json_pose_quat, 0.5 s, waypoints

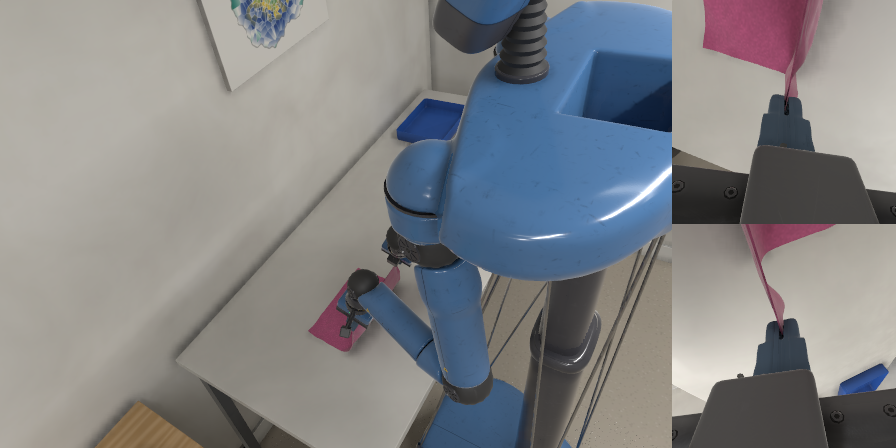R 378 -136 947, 29 -38 -88, 95 0 32, 2. L 376 130 948, 31 -4 -95, -95 1 -31, 2. Base. Camera -194 735 2086, 50 -54 -68, -82 -55 -16
{"right": {"position": [0.378, -0.136, 0.947], "rotation": [0.245, 0.708, 0.662, -0.022], "gripper": 0.002}, "left": {"position": [0.376, 0.130, 0.948], "rotation": [0.097, -0.694, 0.703, -0.123], "gripper": 0.002}, "base": [0.000, 0.000, 0.000]}

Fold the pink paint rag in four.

{"right": {"position": [0.437, -0.136, 0.936], "rotation": [0.239, 0.709, 0.664, -0.026], "gripper": 0.000}, "left": {"position": [0.435, 0.130, 0.937], "rotation": [0.092, -0.697, 0.700, -0.121], "gripper": 0.000}}
